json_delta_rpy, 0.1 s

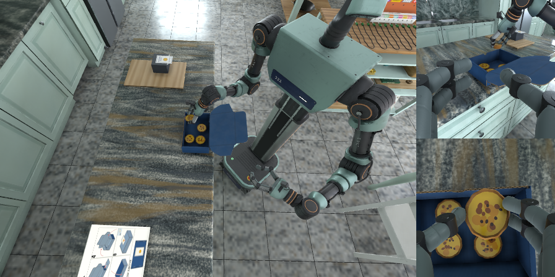R 448 -312 1012, 36 -30 -88, -65 -76 0, 43, tips 0 -31 145, 12 27 145, -12 31 147. L 429 153 1130, 18 -98 -10, -98 -17 -2, 32, tips 0 25 145, 12 -24 146, -12 -24 147. Base. Camera 758 190 1910, -30 -33 -89, -78 62 3

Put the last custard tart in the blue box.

{"right": {"position": {"x": -0.4, "y": 1.6, "z": -18.0}, "rotation": {"roll": 0.0, "pitch": 0.0, "yaw": 0.5}, "grip": 0.22}}
